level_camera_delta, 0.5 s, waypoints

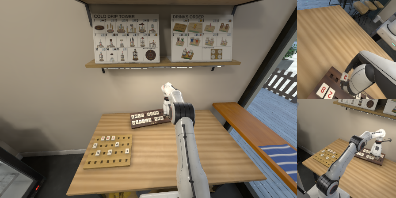R 195 696 737, -8 92 38, 28 38 -88, 18, tips 21 40 177, 21 94 178, 9 64 89, -15 60 80, -31 59 72. Base. Camera 805, 0 57 82, 100 0 0

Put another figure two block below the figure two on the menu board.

R510523515502507504485t501513497i502488497m500500500r500500500l501500500 B500500500
